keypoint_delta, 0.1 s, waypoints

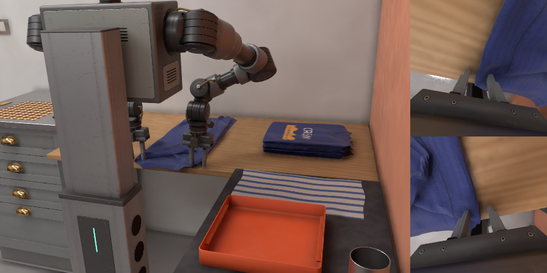R -50 613 1456, -5 100 2, 94 5 -34, 39. L -297 612 1536, 5 100 -2, 96 -5 -27, 39. Base. Camera 628, -1 33 94, 100 4 0

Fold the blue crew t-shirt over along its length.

R497501502509502496492500502 L501502500493501501511501496 B500500500
